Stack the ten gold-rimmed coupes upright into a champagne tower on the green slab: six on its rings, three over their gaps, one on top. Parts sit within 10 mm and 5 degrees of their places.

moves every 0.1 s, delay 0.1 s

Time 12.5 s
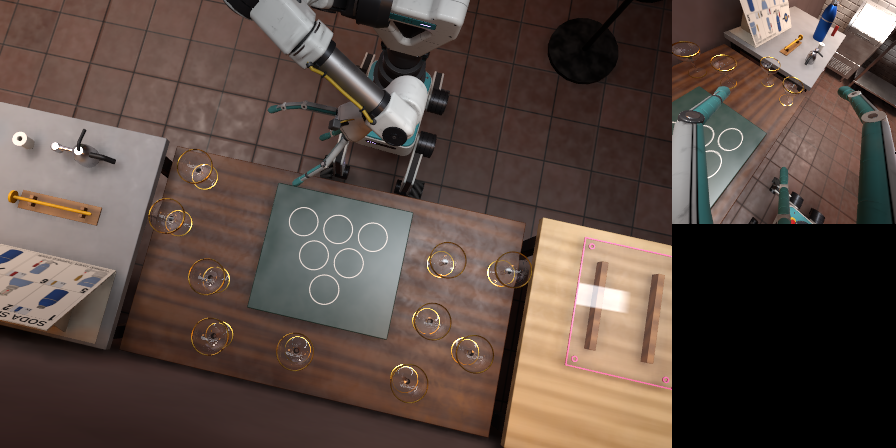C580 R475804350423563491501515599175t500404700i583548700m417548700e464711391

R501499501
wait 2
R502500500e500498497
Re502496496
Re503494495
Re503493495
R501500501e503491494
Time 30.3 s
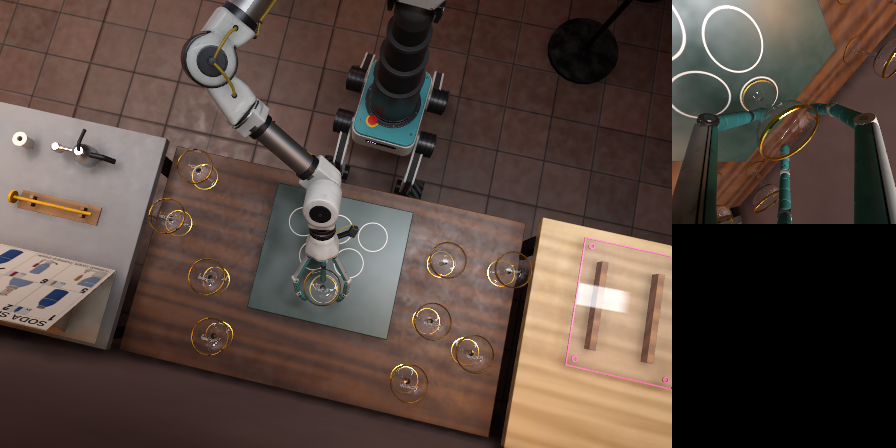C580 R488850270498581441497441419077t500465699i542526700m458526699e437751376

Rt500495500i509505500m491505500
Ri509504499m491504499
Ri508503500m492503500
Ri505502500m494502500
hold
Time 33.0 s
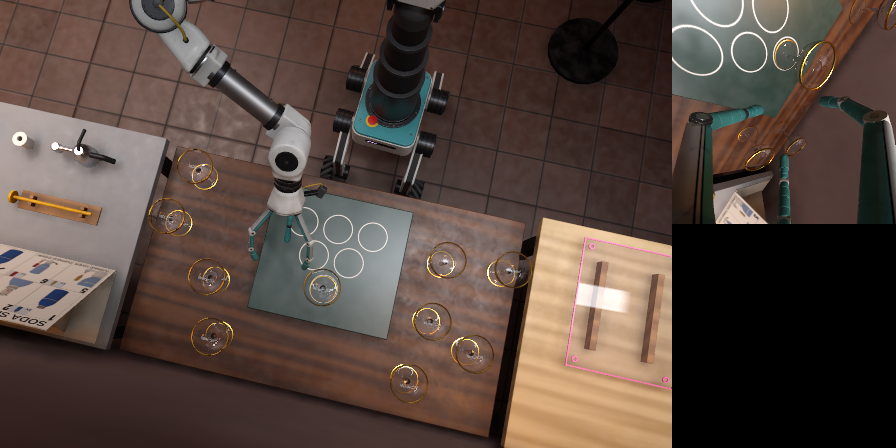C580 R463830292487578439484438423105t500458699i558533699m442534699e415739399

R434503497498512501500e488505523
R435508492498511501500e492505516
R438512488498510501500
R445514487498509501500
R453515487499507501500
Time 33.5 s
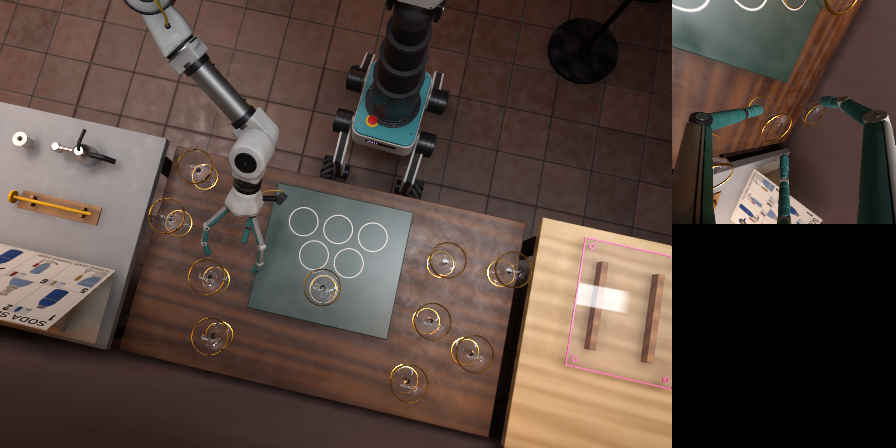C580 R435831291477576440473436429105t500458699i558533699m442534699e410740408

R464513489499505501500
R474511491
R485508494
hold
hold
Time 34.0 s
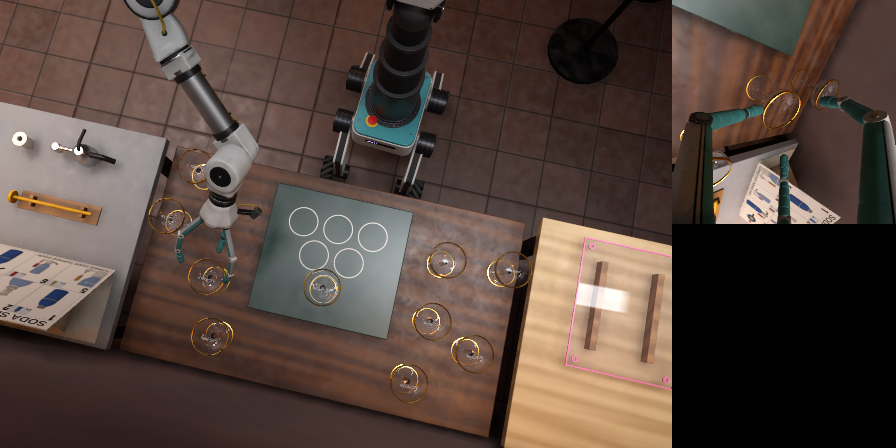C580 R420837286472576441468435431105t500458699i558533699m442534699e411744407

hold
hold
R500505498
R499513495
R497524491e508513488
R495531488e511517483
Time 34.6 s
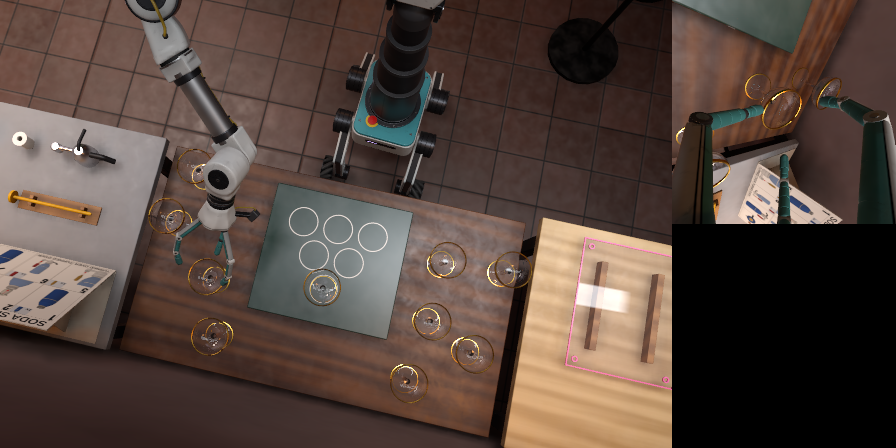C580 R419839285472576441468435431105t500458699i558533699m442534699e411745406

R495533487
R495531488
R496524490
R498518493
R499510497
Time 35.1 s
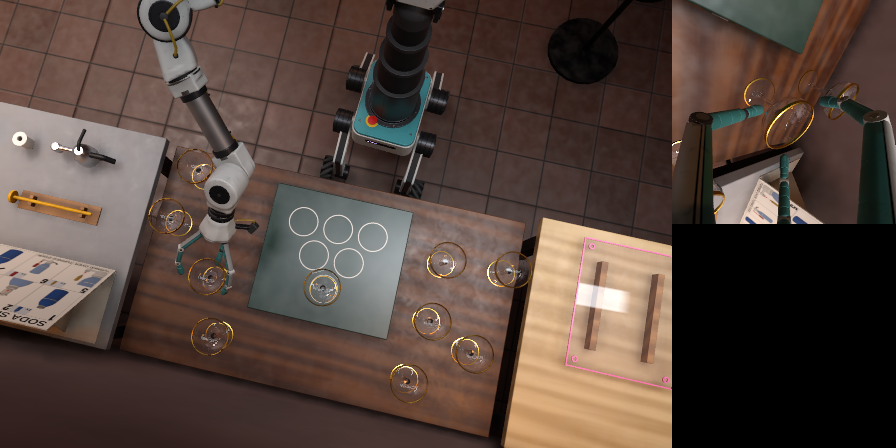C580 R417852280472576441468435431105t500458699i558533699m442534699e416752400

R500504499
hold
hold
hold
Rt500506501i491495501m509494501
hold
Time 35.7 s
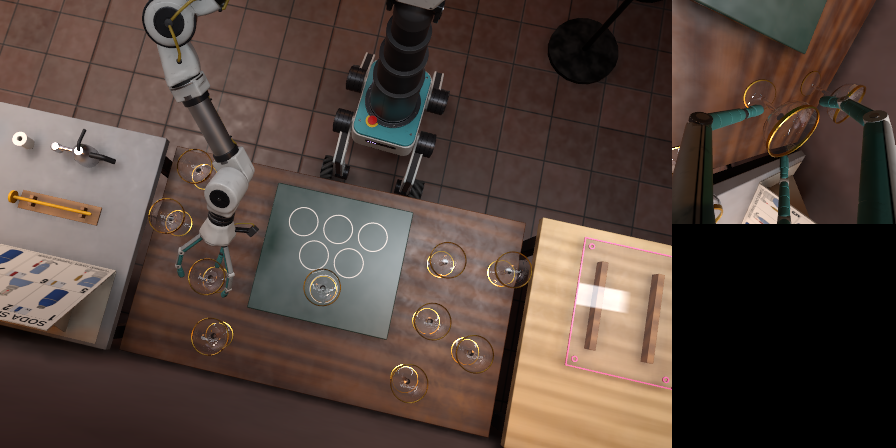C580 R416855279472576441468435431105t500458699i558533699m442534699e417754399

Rt500507500i491495500m509495500
Rt500508500i492496500m508496500
Rt500508500i494497500m506496500
Rt500507500i495497500m505497500
Ri495497499m505497499
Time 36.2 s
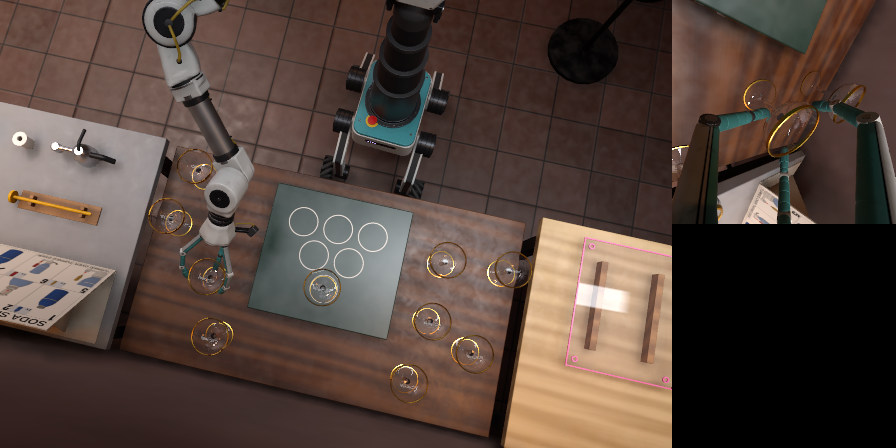C580 R416855279472576441468434431078t500470700i546526700m454526700e417754399

Ri494497499m506497499
Rt500503499i493497499m507497499
Rt500504498i491496499m509496499
Rt500505498i490497499
Rm510497500
hold
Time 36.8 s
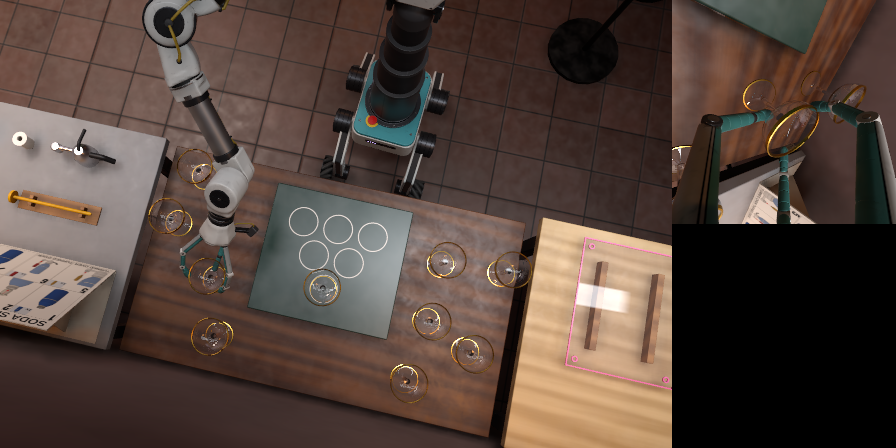C580 R416855279472576441468435431074t500473699i545525699m456525699e417754399

hold
hold
R501491501
R503483501
R508472504e494483505
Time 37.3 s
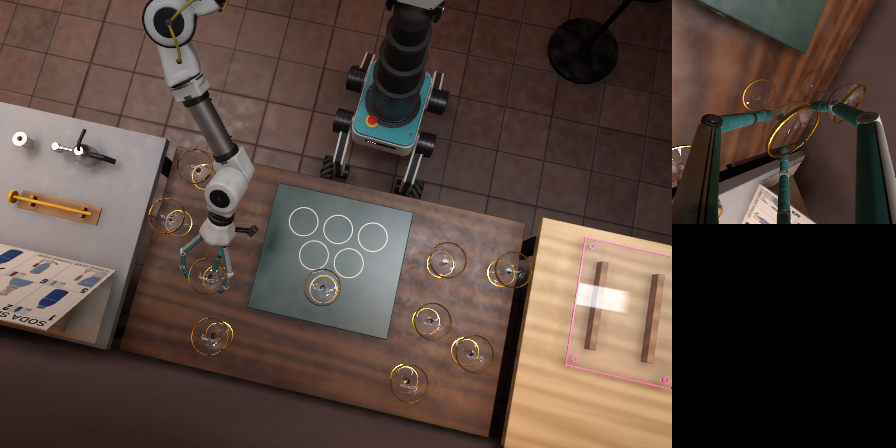C580 R416855279472576441468435431073t500473699i545525699m456525700e417754399

R516465508500499500500e492479507
R530461516500498500500e490478511
R543462522500496500500e489481515
R554466526500495500500e491484513
R561471527500494500500e494487508
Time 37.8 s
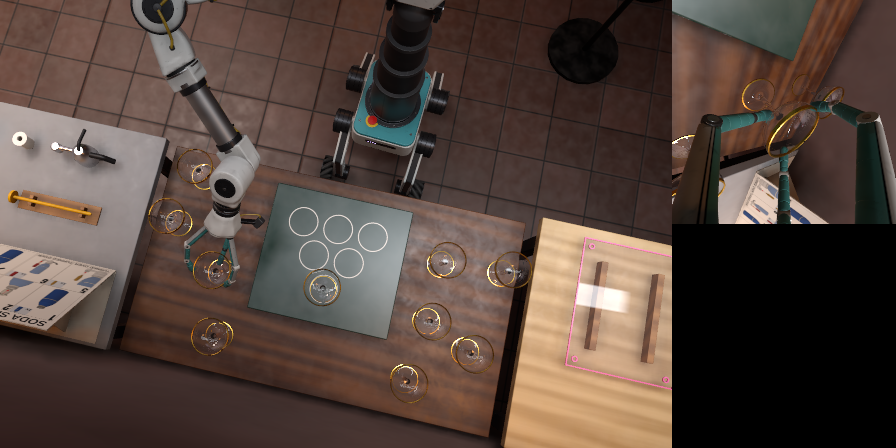C580 R424842283473575440470434431073t500473699i544525699m456525700e413746403

R566477527500493500500
R568482525500493500500
R569486523500493500500
R571490520500492499500e508500486
R573494516500492499500
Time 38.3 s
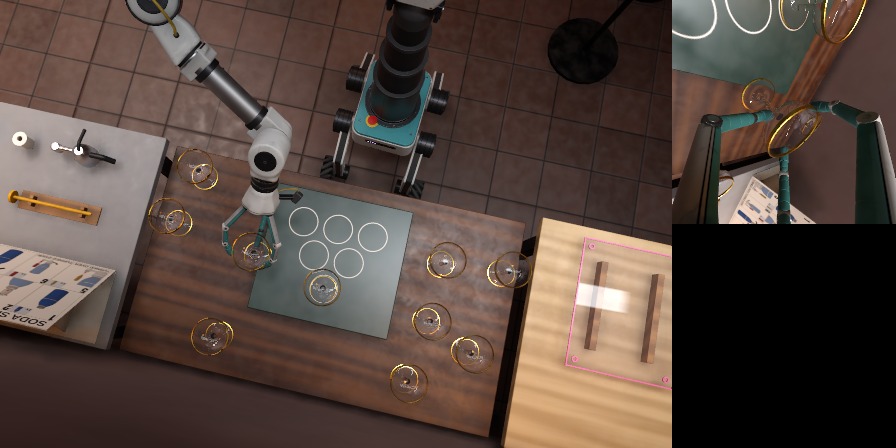C580 R449833293479575438476434429073t500473699i544525699m456525700e412744404

R573497512500492500500
R573501508500492500500e521509470
R573505505500493500500e526512466
R573510500500493500500e531514463
R571513495500494500500e535516462
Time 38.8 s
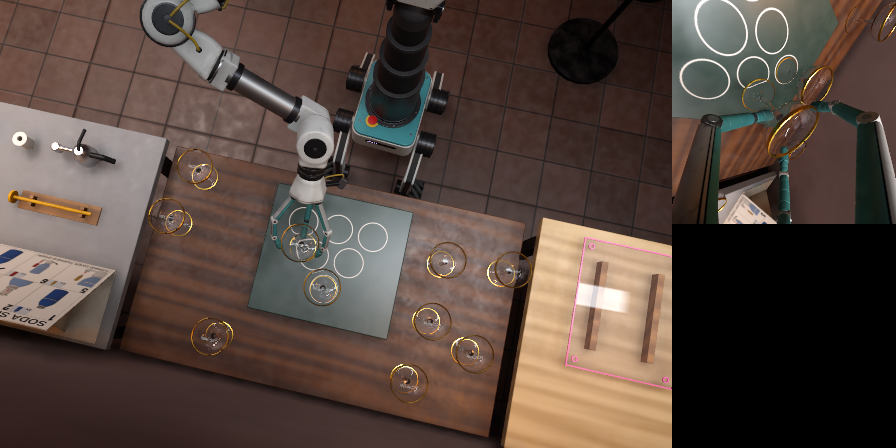C580 R479833298486575436484434426073t500473699i544525699m456525700e420746393

R564515491500494500500e536517465
R556516488e534517470
R542515488499497499500e528515478
R530514489499498499500
R517509493
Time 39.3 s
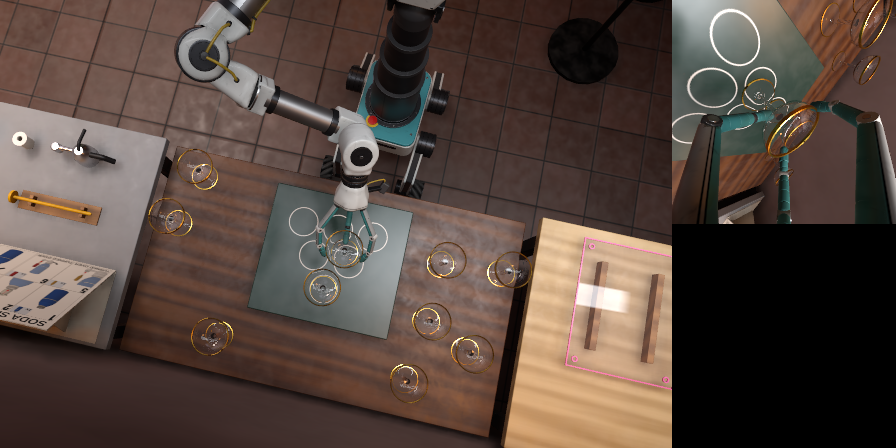C580 R504840294491575435489434425073t500473699i544525699m456525700e434753379

hold
hold
hold
hold
R499502498
R496506497499500501500
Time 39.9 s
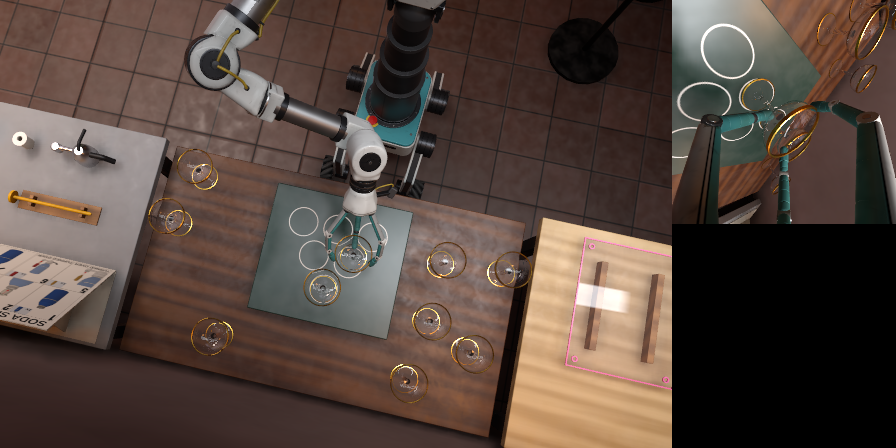C580 R508842292492575434489434426073t500473699i544525699m456525700e438755377

R495510495498500502500
R495511496
R497511496
R498509498
R499507499
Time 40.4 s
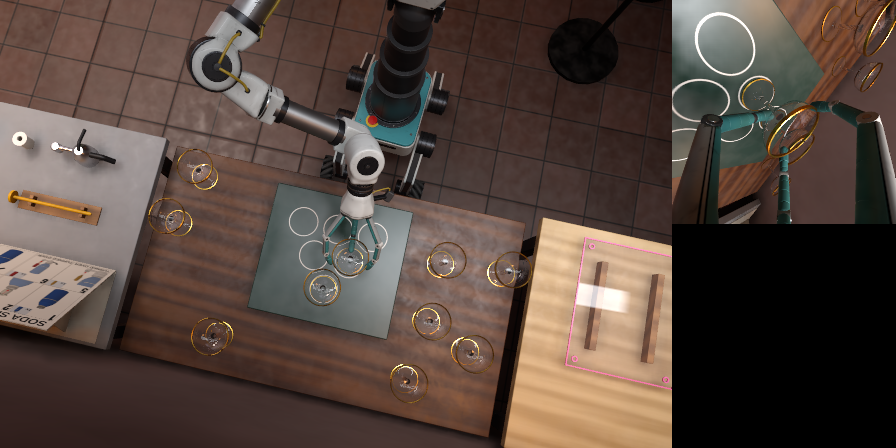C580 R506846290491574433490433427073t500473699i544525699m456525700e438758377

R500505500499500500500
hold
hold
hold
hold
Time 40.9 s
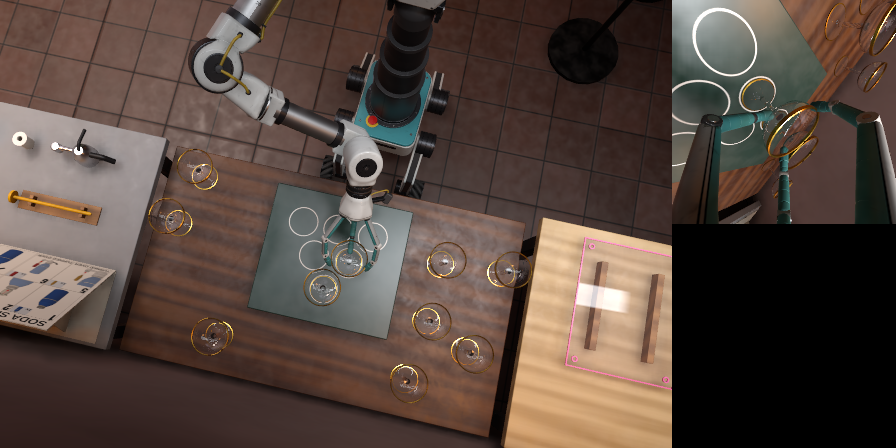C580 R505849290491573433490432427073t500473699i545525699m456525700e438760377

Rt500492501i509505500m491505500
hold
Rt500491501i509505500m491505500
Rt500493500i509505499m491505499
Rt500494500i506504500m493504500
R501500500t500494500m496503500
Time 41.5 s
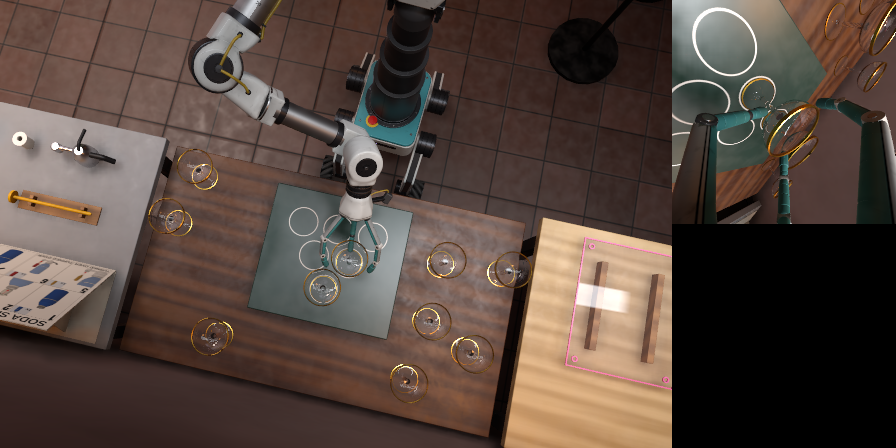C580 R505849290491573433490432427095t500464700i554531699m446531700e438760377

hold
hold
hold
R502492504
R501485508e494489501
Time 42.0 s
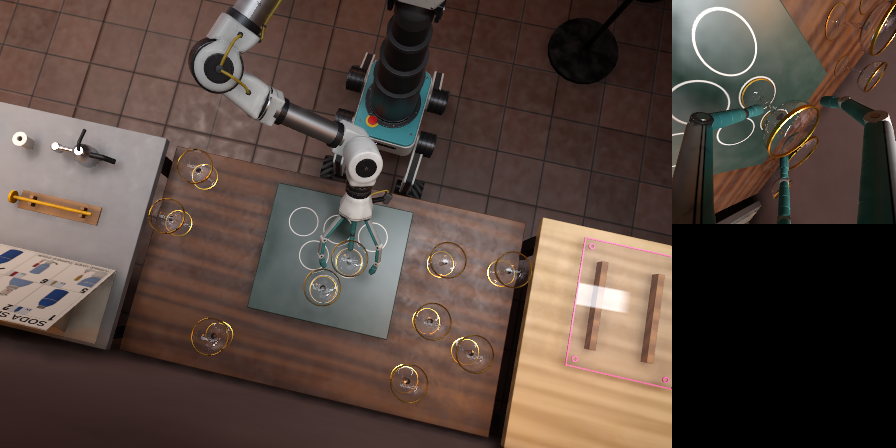C580 R505849290491573433490432427106t500458700i559534699m441534700e438760377

R497476513
R489472518
R471473517500501501500
R453478514500502500500e465481530
R439484504500504500500e463480534
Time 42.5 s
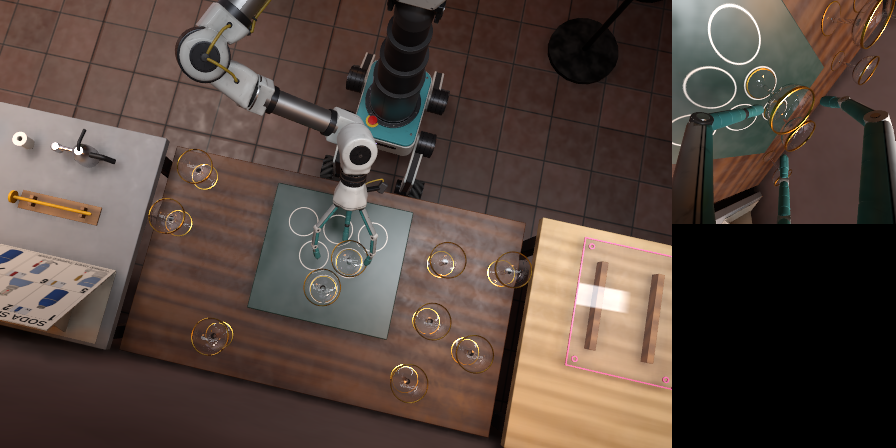C580 R500840295490573433490432427106t500458700i559534699m442534700e433755381

R433489494500504500500e467481533
R432492483500505500500
R434494475500505500500
R436495468500506500500
R438496464500506500500e493491508
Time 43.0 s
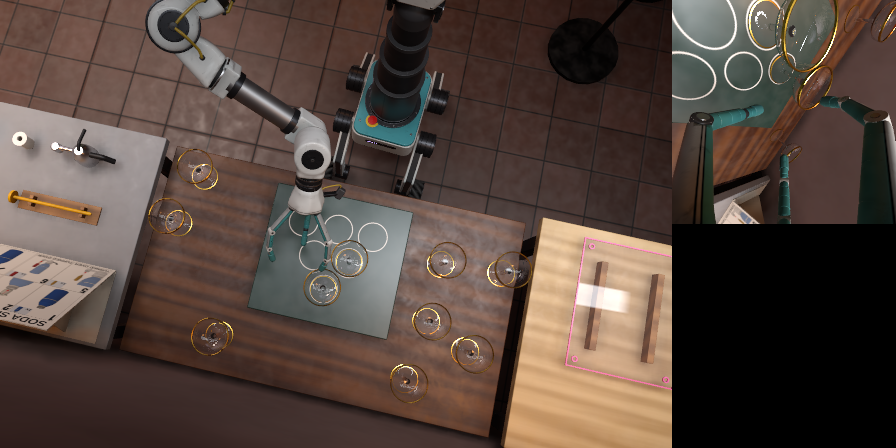C580 R473837290486573433485432428106t500458700i559534699m442534700e420748393

R439496461500506500500e498490501
R441496458500506500500
R443497456500506500500
R445497454500505500500
R446498453500505501500e515500481
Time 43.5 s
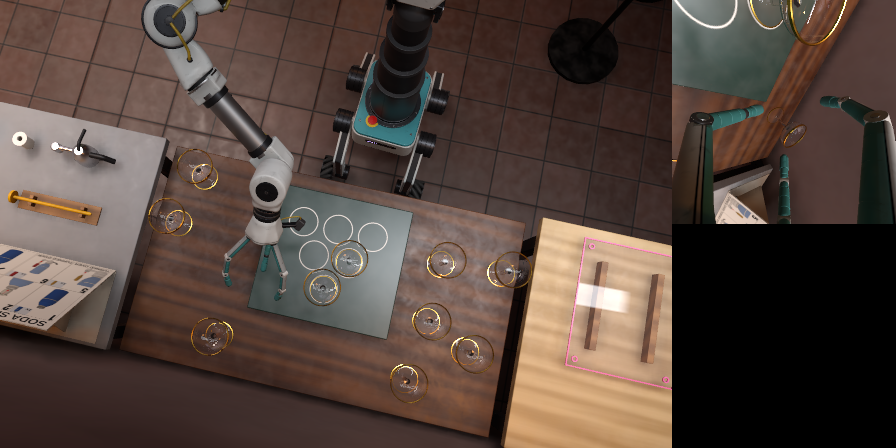C580 R448836273481574435479433429106t500458700i559534699m442534700e420745393

R447498453500505501500e519500478
R453499455499504501500e522502476
R459500459499503500500
R469501467
R477501475
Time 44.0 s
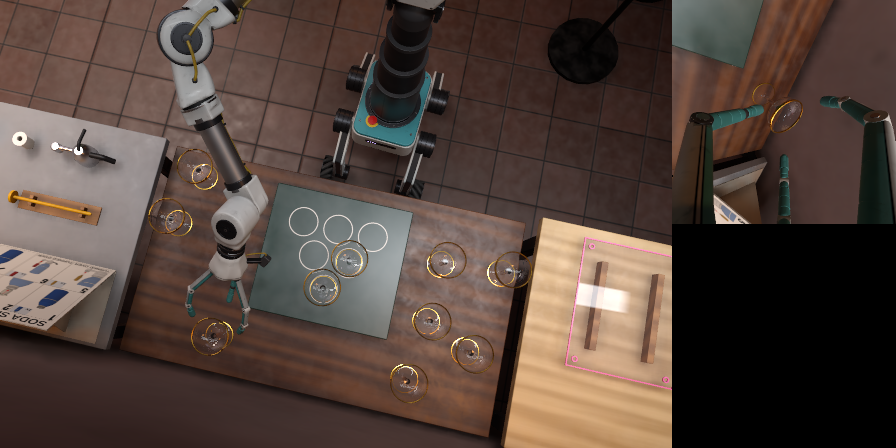C580 R427837255478574437475433430106t500458700i559534699m442534700e427745384

R487501485
hold
hold
hold
hold
R500505498500501501500
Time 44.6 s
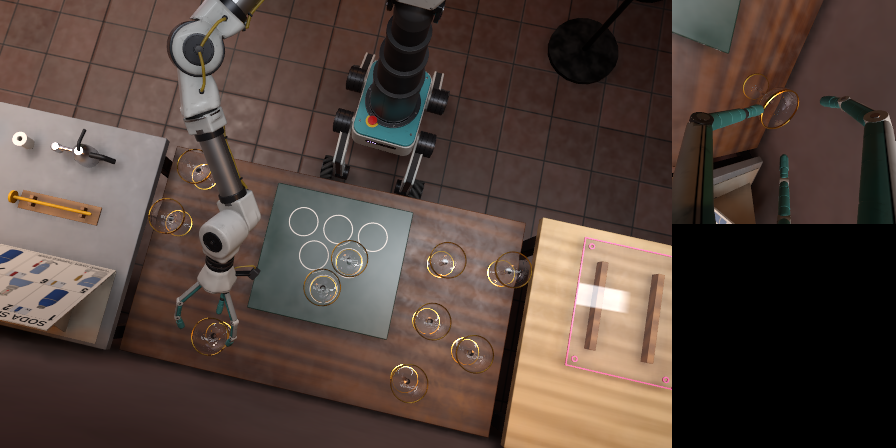C580 R423837249477574436475432431106t500458700i559534699m442534700e432747380

R499513495
R497524491
R496531488
R496533487
R497531488
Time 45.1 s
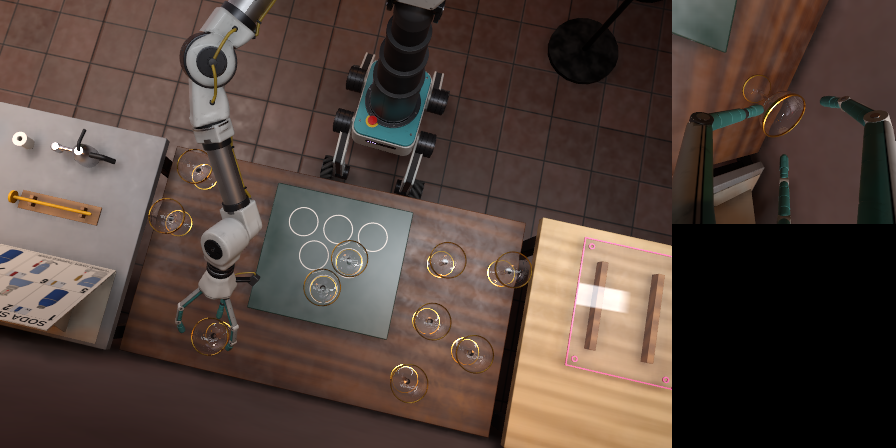C580 R421846246476574437475433430106t500458700i559534699m442534700e437752377

R498524491
R499518494
hold
R500504500
hold
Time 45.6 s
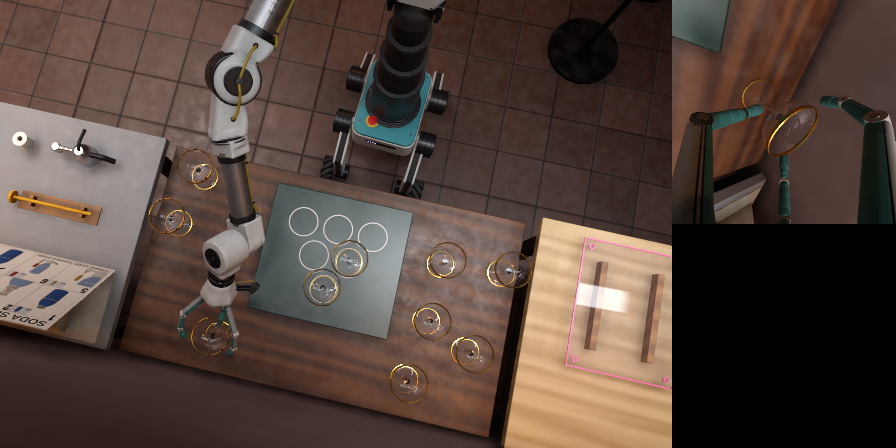C580 R420855242476574437475433431106t500458700i559534699m442534700e447762372

hold
hold
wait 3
R503497504
hold
hold
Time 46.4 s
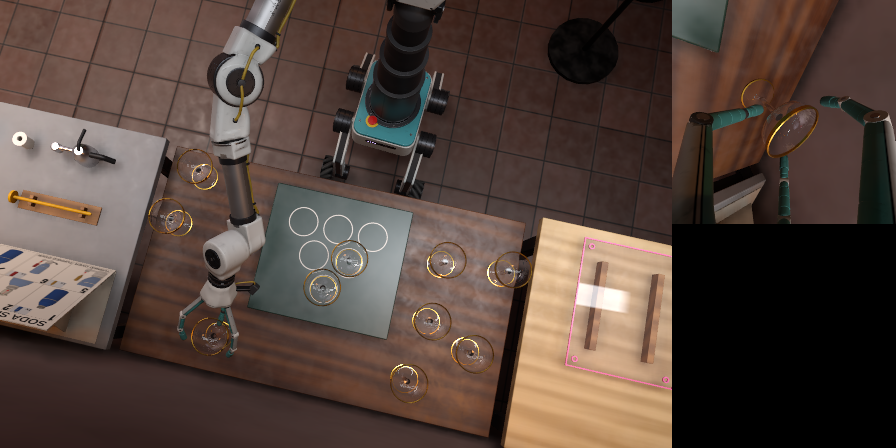C580 R420855242476574437475432431106t500458700i559534699m442534700e448763372

hold
hold
Rt500508500i491495501m508495501
Rm509495501
Rt500507500i491495501m509495501
Rt500507500i492495500m507496500
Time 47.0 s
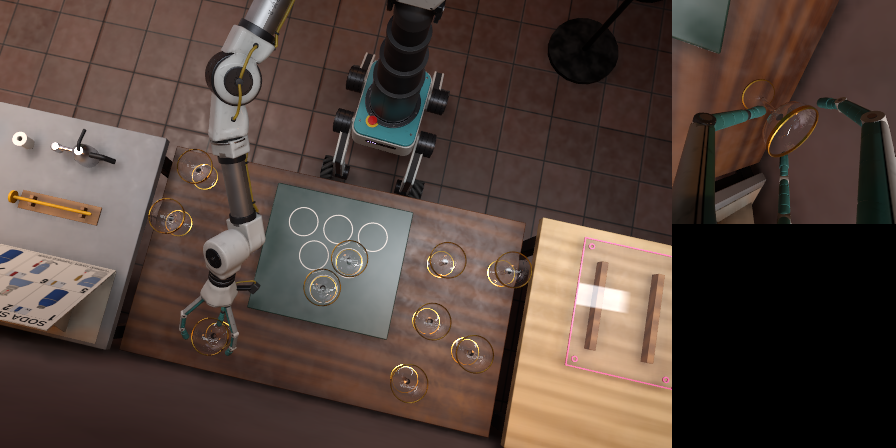C580 R420855242476574437475432431092t500464700i552530700m448530701e447762372

Rt500507500i493496500m506497500
Rt500507499i495497499m504497499
Rt500503500i496498499m503498499
Rt500503500i495497499m503498499
Rt500503500i494497499m505497499
Rt500505499i492496499m507497499
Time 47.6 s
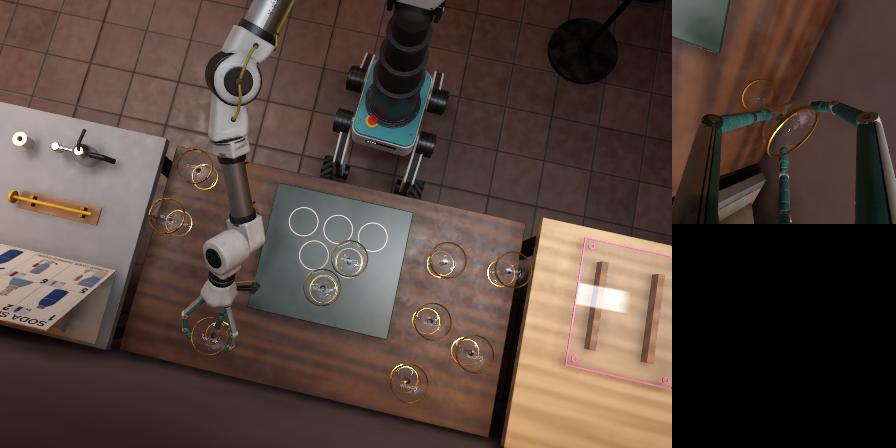C580 R420855242476574437475432431075t500472700i544526699m454526700e447762372

Rt500505499i491496500m508496500
Rt500506499i492496500m510496500
hold
hold
R502491503
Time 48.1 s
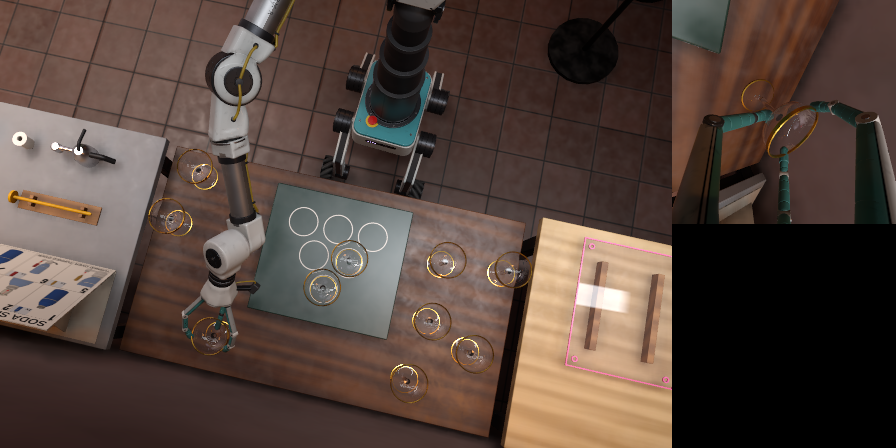C580 R420855242476574437475432431073t500473700i544525700m455526700e447762372

R502483504
R506472508500498500500
R512464515500495500500
R521460526500489499500
R529460536500483499500
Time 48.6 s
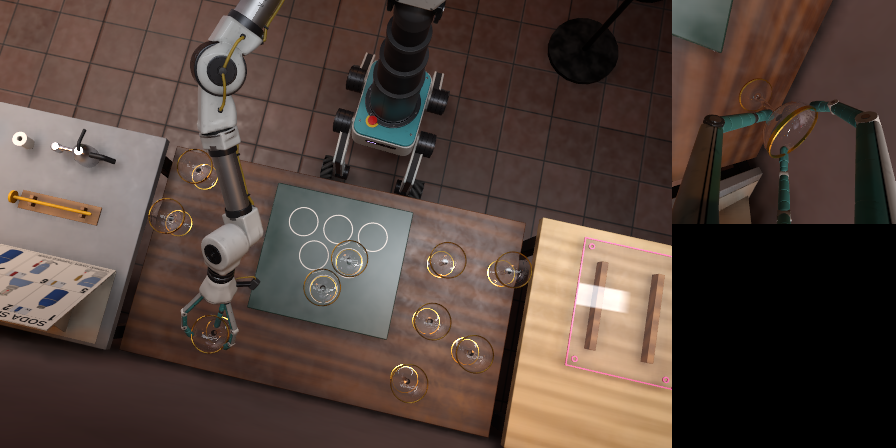C580 R422847244478574436477432430072t500474700i544524700m456525700e440757375

R535464543500479499500
R539470545500477500500
R540477545500475500500e466474536
R539483543500475499500e473474532
R538488541500475499500
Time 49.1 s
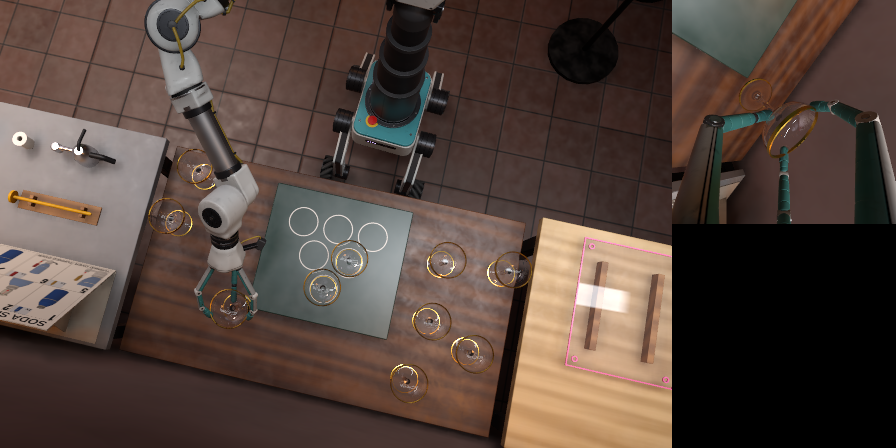C580 R436834260497573432498432427072t500474700i544524700m456525700e421745391

R537492541501475499500
R537495540501475500500e486483521
R537497539500475500500e487490521
R539501539500475500500e489495519
R541503539500475499500e491498516
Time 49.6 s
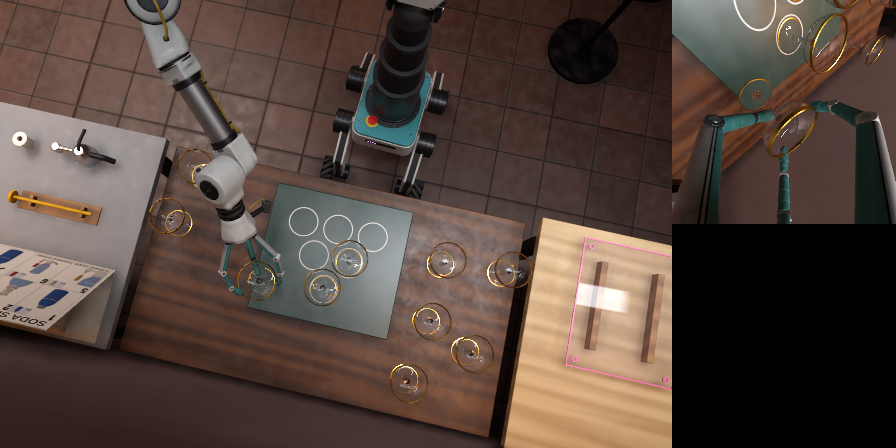C580 R452832277520574435523432430072t500474700i544524700m456525700e414737401

R544508540501475499500e494501511
R547512540501476500500e495506510
R545516537500479500500e497510507
R542519532500482500500
R534517523500488500500
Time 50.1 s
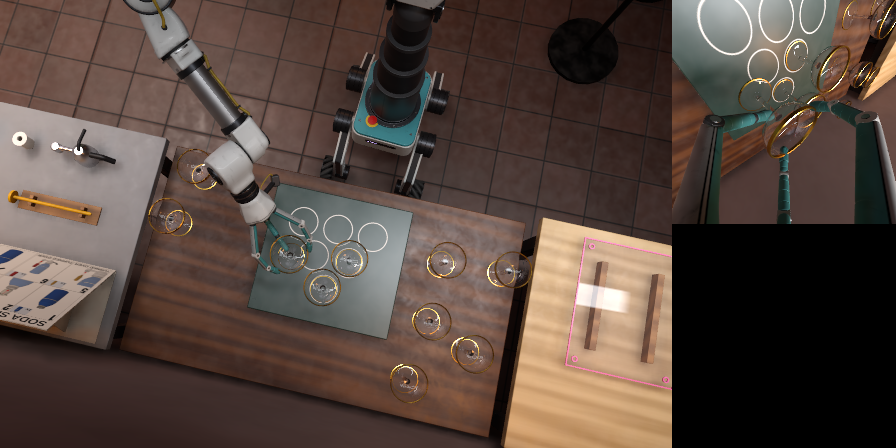C580 R470837292540574446544432441072t500474700i544524700m456525700e410739407

R526516516500492500500
R517510510
hold
hold
hold
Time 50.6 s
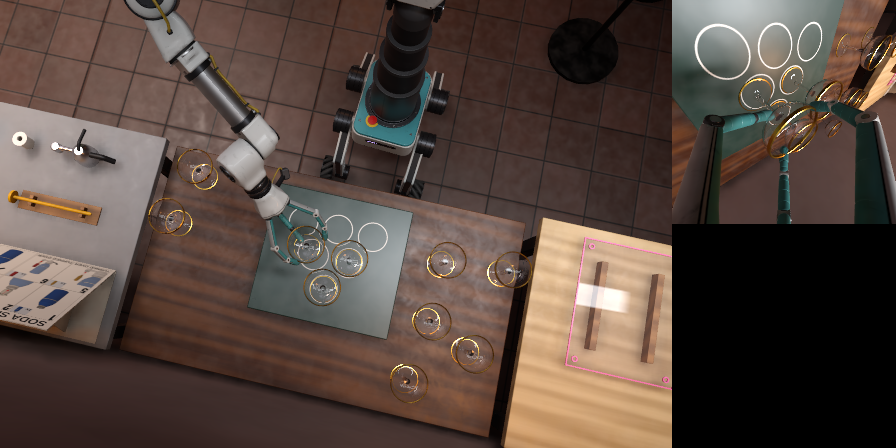C580 R478842298545574449549432445072t500474700i544524700m456525700e411743407

hold
R502499501
hold
hold
R502500500
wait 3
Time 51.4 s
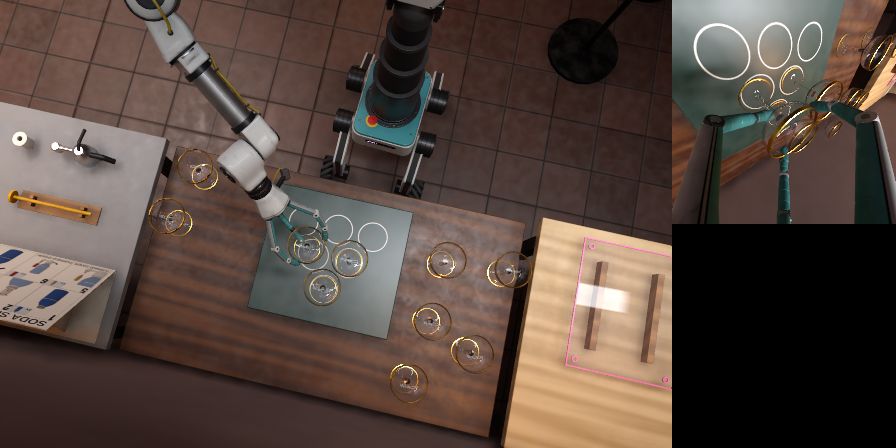C580 R478843297545574449549432445072t500474700i544524700m456525700e411743406

hold
R504502499499500499500
R507506497498500498500
R508510496498500497500
R508511496497500497500
R506510497
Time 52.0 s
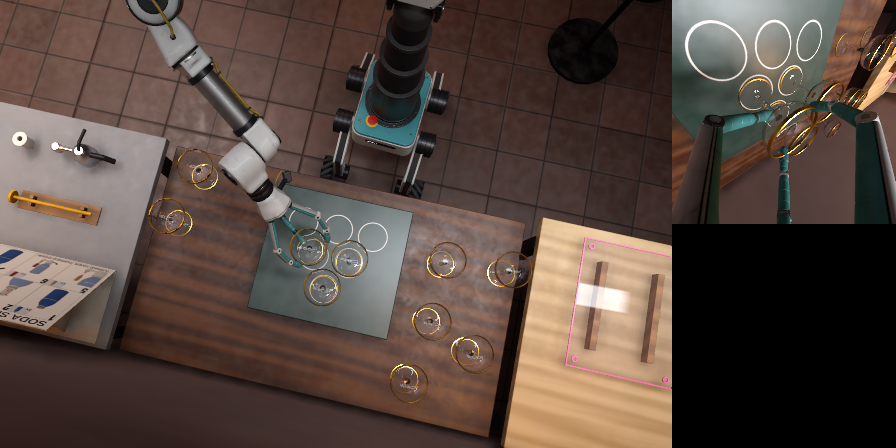C580 R480845296547572448548430446072t500474700i544524700m456525700e412745405

R506509499
R504507499499500499500
R503506500
hold
hold
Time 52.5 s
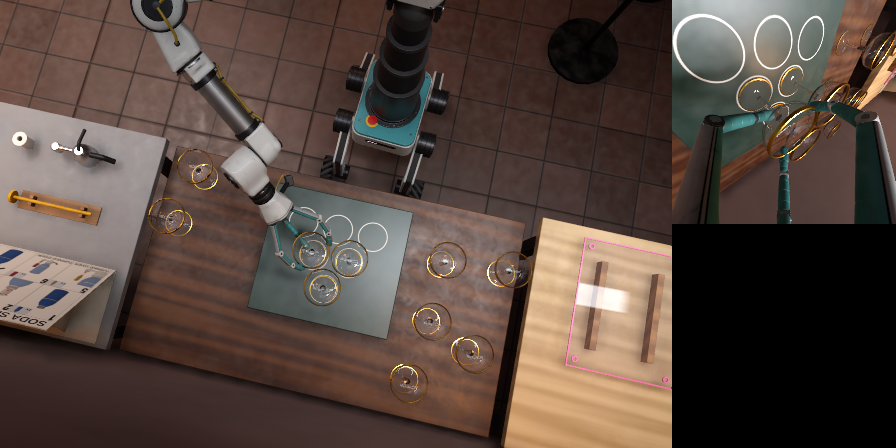C580 R481849295548570447546428448072t500474700i544524700m456525700e413749404

hold
Rt500494500i509505500m491505500
Rt500493501
Rt500492501i509505500m491505500
Rt500493500i509505499m491505499
Ri507505500
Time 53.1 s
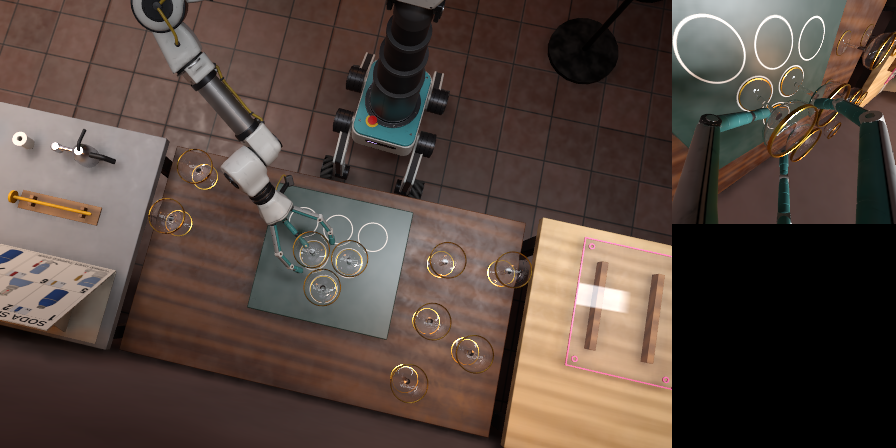C580 R481849295548570447546428448089t500468701i553529700m448530700e413749404

Rt500495499i504503500
Rt500494499m499501500
Ri499500500
Rt500497500
hold
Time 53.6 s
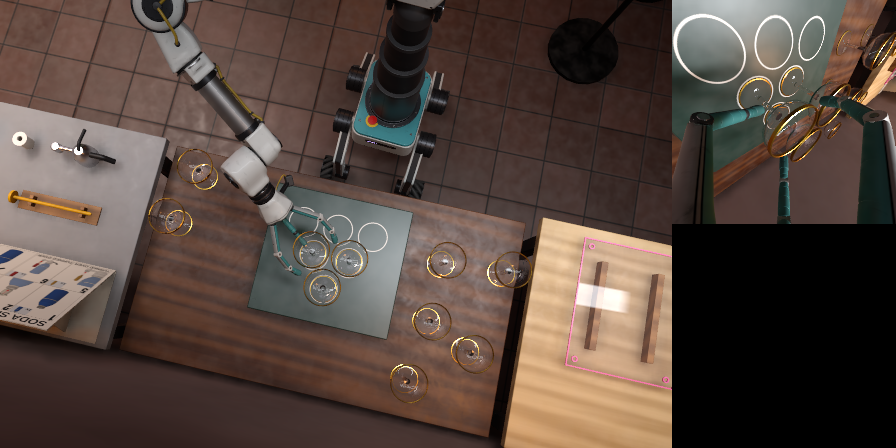C580 R481849295548570447546428448105t500458699i558533700m442534699e413749404

hold
hold
hold
R503499502
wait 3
R501493504
R498486506
R493477511500501500500
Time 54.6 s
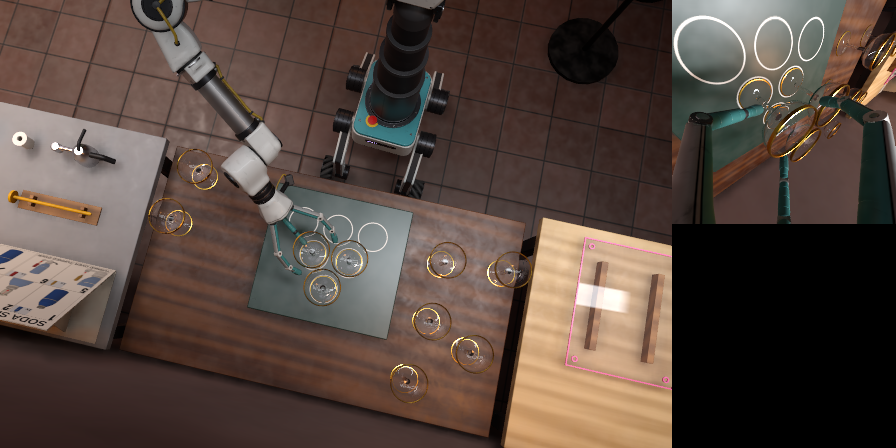C580 R481848295548570447546428448105t500457699i558533700m442534699e413749405

R487473517500503501500
R478475528501508501500
R470478536501514501500
R465484539502520501500
R464488539502522501500
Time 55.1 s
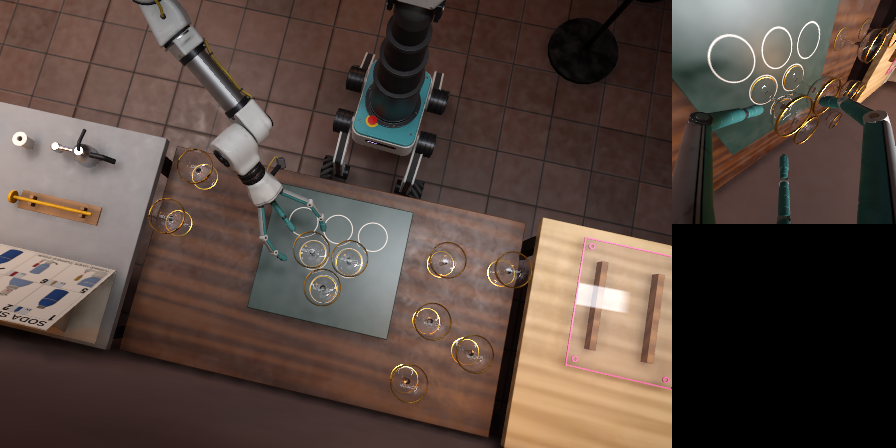C580 R472839304542571443541429442105t500458699i558533700m442534699e407747417

R466491535501524501500
R468493533501524501500
R471494531501524501500
R472494530501524501500
R474495529501524501500
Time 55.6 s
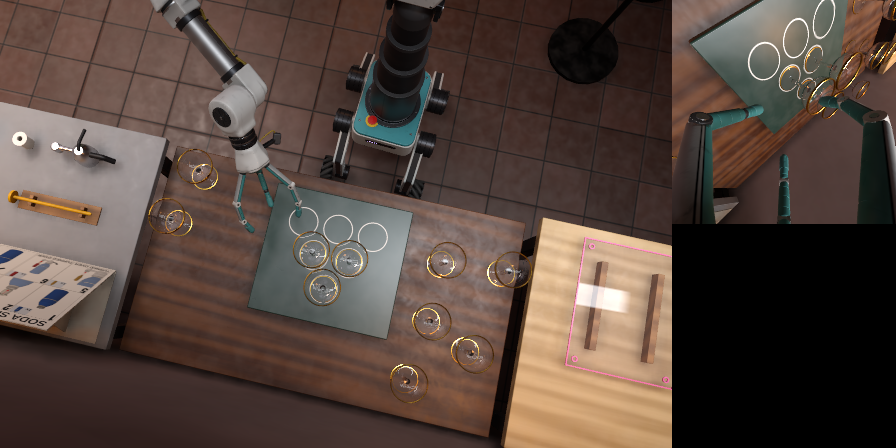C580 R457836317521573435521431430105t500458699i558533700m442534699e402753439

R475496528502524501500
R475497527502524501500
R475497527502524501500
R475497527502524501500
R475497527502524500500
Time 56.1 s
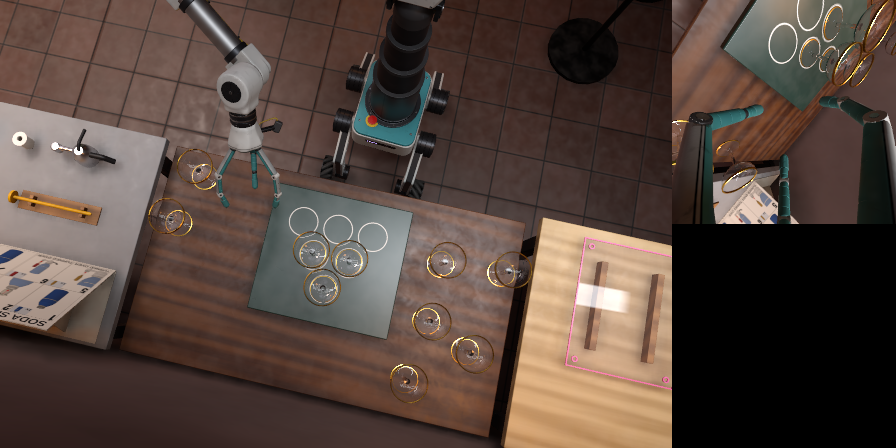C580 R444836328498575434497434425105t500458699i558533700m442534699e402754450

R474498527502524500500
R473498527502523500500
R472498528502524500500e499492511
R471498530502524500500
R469499531502524500500
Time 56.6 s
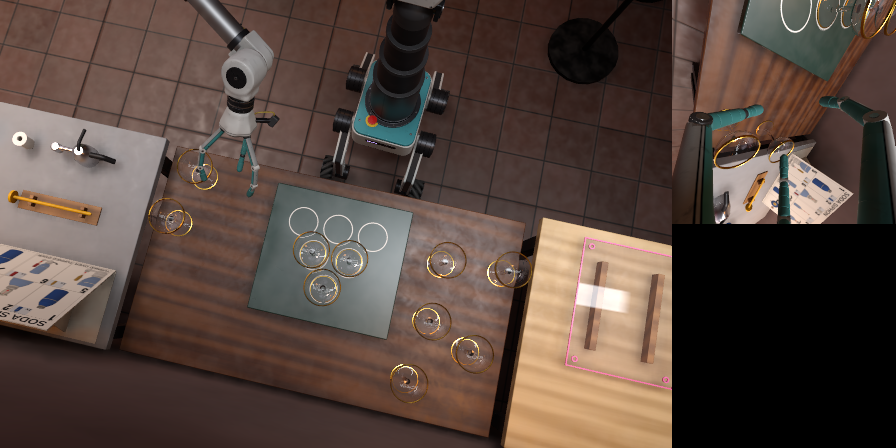C580 R431835339477577440472436429105t500458699i558533700m442534699e402752455

R466500533502523500500
R466501533502521500500
R467502532502519500500
R472503526501514500500
R478504519501509500500
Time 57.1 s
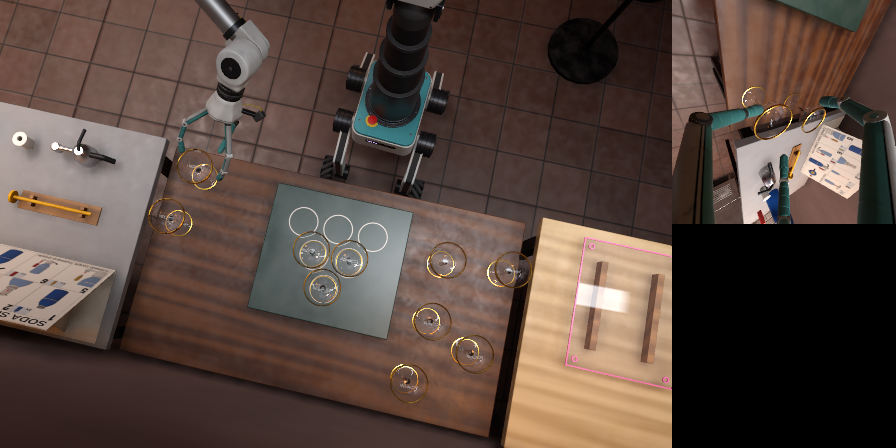C580 R416836353461578451452438439105t500458699i558533700m442534699e401749461

R487503511501505500500
hold
R498500502500501500500
hold
R501499501
